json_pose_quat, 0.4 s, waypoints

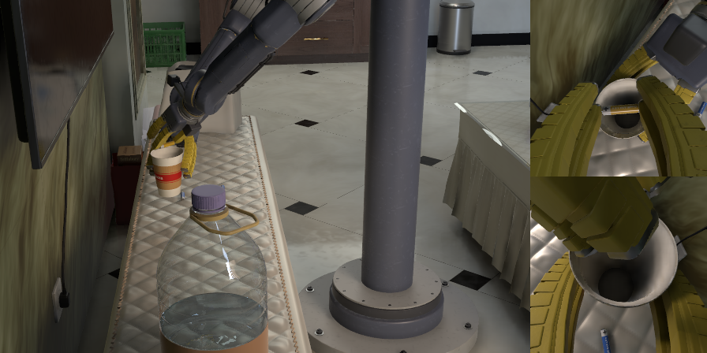R 607 -113 108, 49 64 -59, 79 -61 0, 71. L 616 -110 201, 23 -73 -65, -95 -30 0, 41. Camera 1168 1697 821, -39 -85 -36, -91 42 -1
{"right": {"position": [0.607, -0.113, 0.108], "rotation": [0.200, -0.798, -0.395, -0.408], "gripper": 0.071}, "left": {"position": [0.616, -0.110, 0.201], "rotation": [0.249, 0.731, -0.536, 0.340], "gripper": 0.041}}

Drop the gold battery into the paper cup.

{"right": {"gripper": 0.068}, "left": {"position": [0.616, -0.109, 0.201], "gripper": 0.058}}
